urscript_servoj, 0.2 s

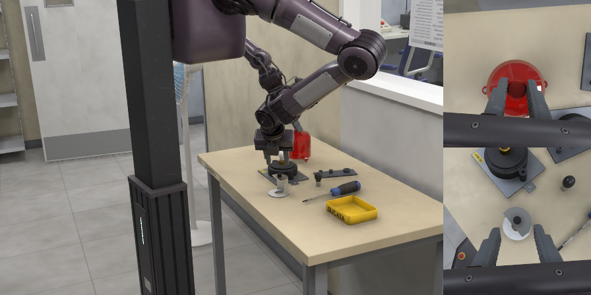R joints 51 43 -125 118 12 -47 -116, 269 -37 902, 36 38 -85, 72 -69 0, 44. L joints 72 47 -119 91 -21 -22 -76, 528 208 905, 44 -15 -89, -33 -94 0, 25. Torso joints 921. Base. Camera -651 -1378 1476, 45 84 -31, 87 -49 -5
servoj([0.8889, 0.7541, -2.1900, 2.0570, 0.2022, -0.8215, -2.0247]) # right
rq_move(153) # right
servoj([1.2629, 0.8184, -2.0741, 1.5820, -0.3607, -0.3758, -1.3188]) # left
rq_move(197) # left
set_torso([0.921])
set_base([0.000, 0.000, 0.0000])

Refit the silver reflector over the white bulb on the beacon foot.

servoj([0.8573, 0.6900, -2.1657, 1.9563, 0.1859, -0.7880, -1.9935]) # right
servoj([1.2635, 0.8189, -2.0740, 1.5828, -0.3609, -0.3760, -1.3188]) # left
rq_move(254) # left
set_base([0.000, 0.000, -0.0001])
